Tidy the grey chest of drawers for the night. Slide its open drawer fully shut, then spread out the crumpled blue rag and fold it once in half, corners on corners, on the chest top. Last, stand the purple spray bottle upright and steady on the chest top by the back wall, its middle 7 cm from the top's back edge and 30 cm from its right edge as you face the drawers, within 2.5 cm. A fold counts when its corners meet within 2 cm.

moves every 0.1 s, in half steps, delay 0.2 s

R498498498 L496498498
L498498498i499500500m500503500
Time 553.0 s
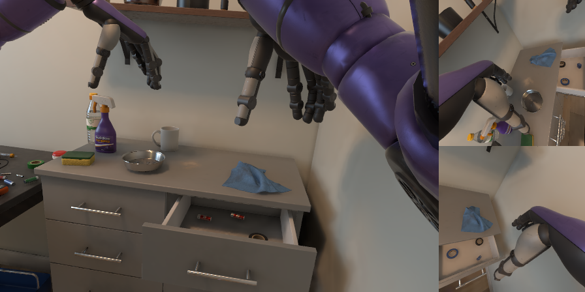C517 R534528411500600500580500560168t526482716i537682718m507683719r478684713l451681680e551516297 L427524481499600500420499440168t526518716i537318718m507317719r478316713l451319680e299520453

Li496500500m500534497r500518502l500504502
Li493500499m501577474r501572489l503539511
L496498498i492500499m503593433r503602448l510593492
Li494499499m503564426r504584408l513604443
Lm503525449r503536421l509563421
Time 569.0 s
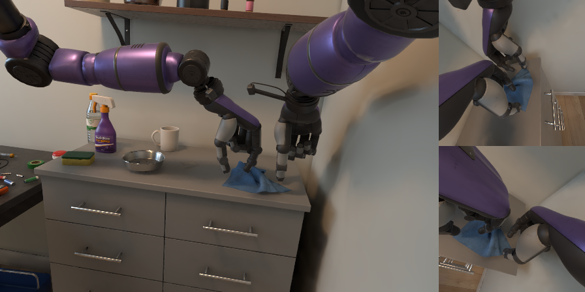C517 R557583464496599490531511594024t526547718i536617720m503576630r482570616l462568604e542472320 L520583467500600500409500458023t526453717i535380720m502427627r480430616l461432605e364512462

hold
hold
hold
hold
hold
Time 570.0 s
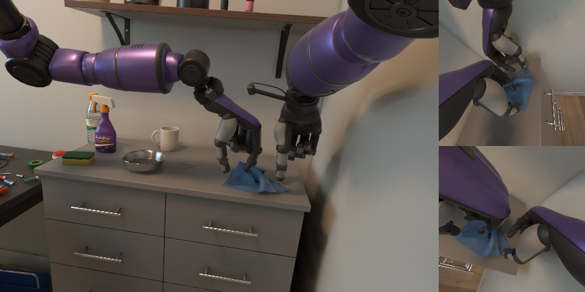C517 R557583464496599490531511594024t526547718i536617720m503576630r482570616l462568604e542472320 L520583467500600500409500458023t526453717i535380720m502427627r480430616l461432605e364512462

hold
hold
hold
Rr501501500
hold
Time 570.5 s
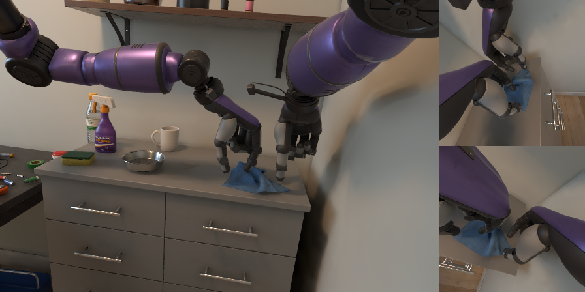C517 R557583464496599490531511594024t526547718i536617720m503576630r482570616l462568604e542472320 L520583467500600500409500458023t526453717i535380720m502427627r480430616l462431605e364512462

hold
hold
hold
Rr499500500
hold
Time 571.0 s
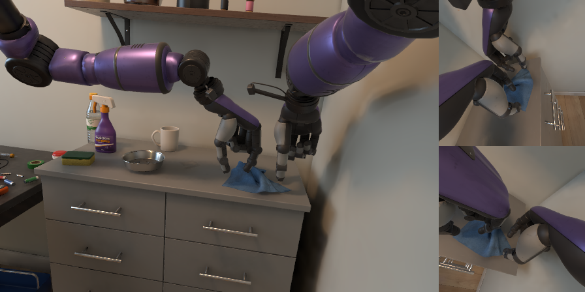C517 R557583464496599490531511594024t526547718i536617720m503576630r483570616l463568604e542472320 L520583467500600500409500458023t526453717i535380720m502427627r480430616l462431605e364512462

Ll501500500
hold
hold
hold
hold
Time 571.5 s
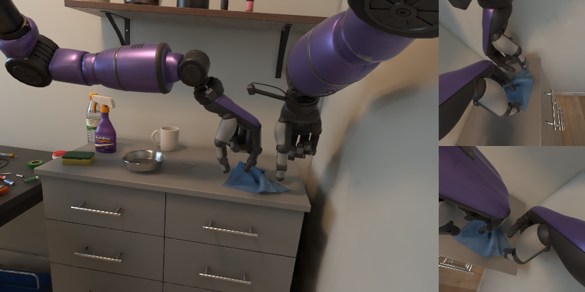C517 R557583464496599490531511594024t526547718i536617720m503576630r482570616l463568604e542472320 L520583467500600500409500458023t526453717i535380720m502427627r480430616l461432605e364512462

hold
hold
hold
hold
Rr501500500
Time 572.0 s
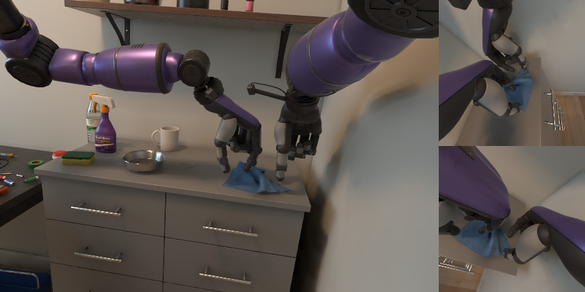C517 R557583464496599490531511594024t526547718i536617720m503576630r482570616l462568604e542472320 L520583467500600500409500458023t526453717i535380720m502427627r480430616l461432605e364512462

hold
hold
hold
hold
hold
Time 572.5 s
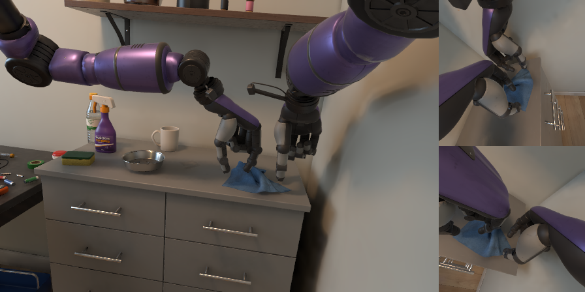C517 R557583464496599490531511594024t526547718i536617720m503576630r483570616l463568604e542472320 L520583467500600500409500458023t526453717i535380720m502427627r480430616l461432605e364512462

Rr499500500
hold
R498496496502500498500 L498502498
R499504494506502497500 L496508498502500498500
R497516492510502497500 L496518498
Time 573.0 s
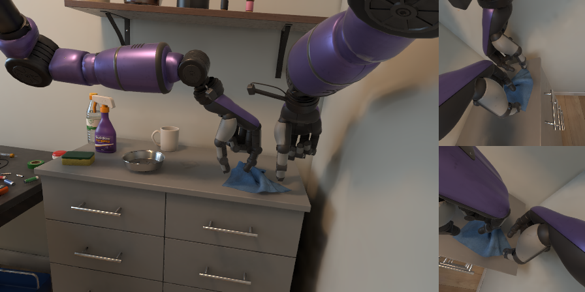C517 R558583465497600491531510594024t526547718i536617720m503576630r482570616l463568604e542472320 L520583467500600500409500458023t526453717i535380720m502427627r480430616l461432605e364512462

R497526488515500496500 L496528496502498496500
R497530490515500496500 L498532498503498494500
R497530490 L496532500
R495524493502500500500 L496526500
R494516495 L498518498
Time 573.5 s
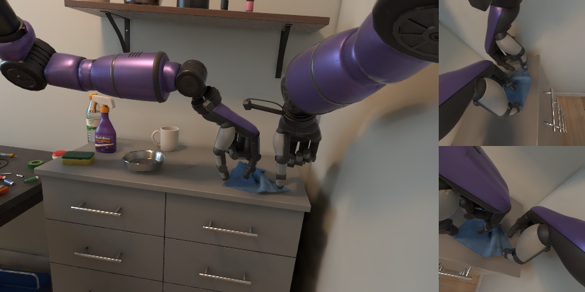C517 R558590464500600501532499595024t526547718i536617720m503576630r482570616l462568604e545479313 L520591467503600502409503458023t526453717i535380720m502427627r480430616l461432605e362515458

R494510495i496500499m501500501 L498510498
Rt500501500i495504499m503500500 Li498503500m502498502r501500500
R497502494m504500499r501500498l501500498 Li496503500m503498502
Ri496502500m503501498 Lm503498502
Ri497500500m502500498r500501498 Li496504499m503498502
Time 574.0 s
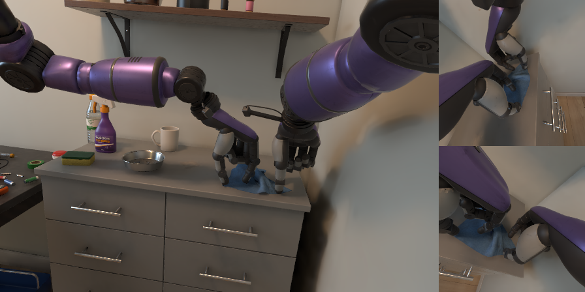C517 R558593464500600501532499595025t526547718i532620719m506576629r482570615l463568604e544480313 L520593467503600502409504458023t526452717i534379720m504426627r481430616l462431605e362515458

Ri497499500m502500498r500501498l500500499 Lt500500501i496505499r501500500
R496502496 Lt501501501i497500499m503498503
Rt501506499i499494499r500500498l500500498 Lt500497500i497503499
R496504496t502515497i501486497m501501496r500501496l501501496 L498506498t500495500i498503500m502498502l501500500
Rt503523494i502478495m501500494r500500495l501501496 Li498503500
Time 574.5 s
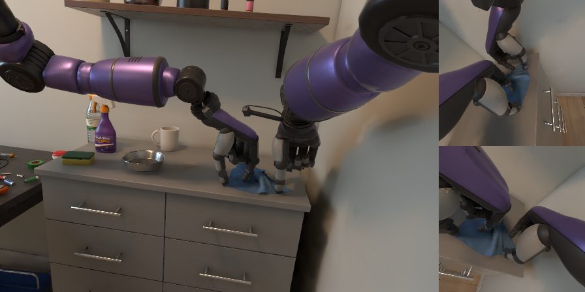C517 R558593464500600500533500595024t526548717i529620719m509576626r483571612l462569602e543480314 L520593467503600502409503458024t526452718i529379719m509425629r482430616l462432605e362515458

Rt502520494i501481495m501500494r500501495l501501496 L498504500i499503500
R498500496t501513497i501488497m501500495r499501495l501501496 Lt501495500i499505500
R498500496i499494499m501500495r499501495l501501496 Lt500495500
Rt500505499i500495499m501500495r500501495l501501496 L498502498t500495500i498505500m501500501r501500500
R495500493t500507499i500493499m500500495r500501495l500501496 Lt500495500i499506500
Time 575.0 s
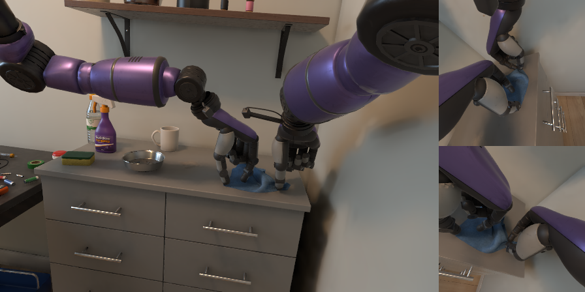C517 R558594464500600501532499595000t528572712i530598714m511576617r483572604l463571595e543481314 L520593467503600502409503458016t526446718i528384720m510424629r482430616l462432605e362515458

R497502494t501508498i501491498m500501496l500501496 Lt500495500i499506500
Rt501509498m500502497r499502497l500501497 Lt500495500i500507500m500499500
R497504494t501511497i501489497m500502498r499502498l500502498 Lt500495500i500507500
Rm500502498r499503498l500501499 Lt500495500i501507500
Rt501512497 Lt500495500i501507500
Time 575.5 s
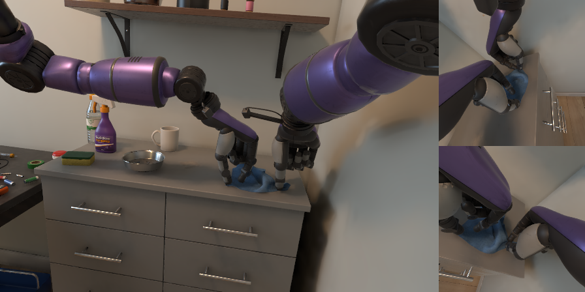C517 R558594464500600501532499595000t528572713i529597716m512578611r482574599l462573589e543481313 L520593467503600502410504458005t526440718i527393720m511424630r483430616l462431605e362516458

Ri502488496 Lt500495500i501507500
Rt501513496 Lt500494499i500507499
R499504494t501513496i502487496 Lt500494499i501507499
Lt500495500i501506500
Ri502486495 L498502500
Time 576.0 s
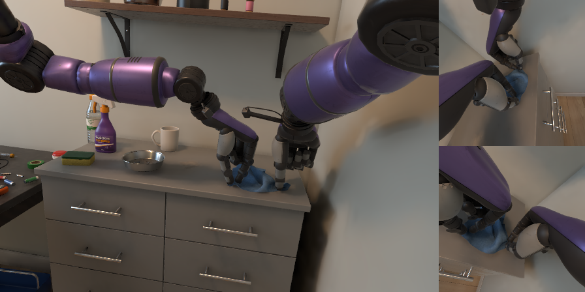C517 R558594464500600501532499595000t527573714i529597716m512579609r482575598l461573589e543481313 L520593467503600502410504458000t526432718i528404720m511424630r483430616l462431605e362516457

R497502494t501514495i502485495 L498504500t500496500i500506499
Lt500494500i501506499
R499504494 Lt500497499i500503499
Rt502515495 L498504500t501487496i502513496m500500497r500500497l501500497
Lt502478492i504523492m500501494r500500495l501499495
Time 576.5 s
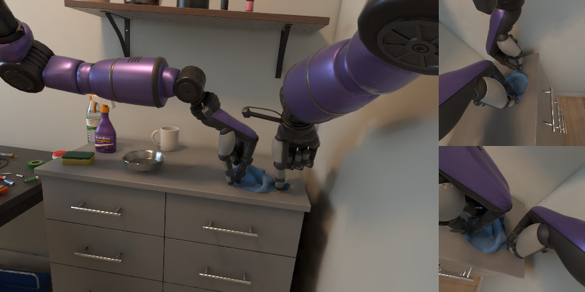C517 R558593464500600501532499595000t527572715i529596717m512579609r482575598l461573589e543481313 L520593467503600502410504458000t526430719i529407721m511424630r483430616l462431605e362516457

Lt503471489i505529489r500500495
Ri503485495 Lm500500494r500500495l501499496
Rt502516495 Lm500500494r500500495l501499496
Lm500500495r500499495l501499496
Ri502484494 Lm500500495r499499495l500499496
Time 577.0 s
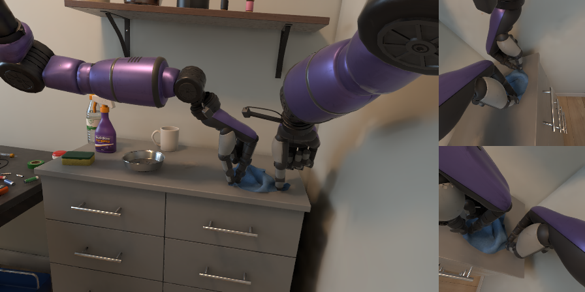C517 R558593464500600501532499595000t528572715i529596717m512579609r482575598l461573589e543481313 L520593467503600502410504458000t526430719i529409720m511424621r483430608l463430598e362516457

Rt501517494 Lm500500495r499499495l500499496
R497498494i502483494 L498496498m500500495r499499495l500499496
R499484494 L498482498m500499495r500499496l500499496
R497468494 L496466498r500498497l500499497
R492454495498500502500 L494456495500500498500m500498497r500498498l500499498
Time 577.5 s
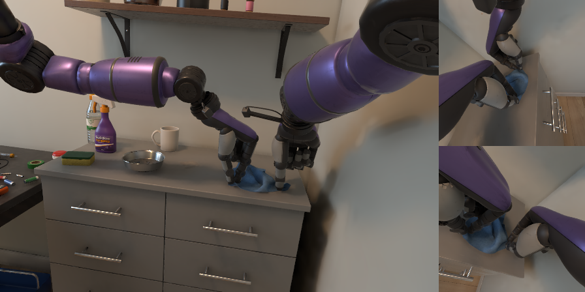C517 R558593464500600501533499595000t527573715i529596718m512579609r482575598l461573589e544481313 L520592467503600502410504457000t526430719i529409720m511424613r483429601l462428591e361515458

R491448491492500503500 L489450491502500498500m500498498r499497498
R489442489485498504500 L481446488502500496500
R484430484481498506500e483452546 L476436483503498494500r499498499
R478418479475500507500e474440555 L468424478503498492500
R477410475471500509500e463438564 L463418472505500491500
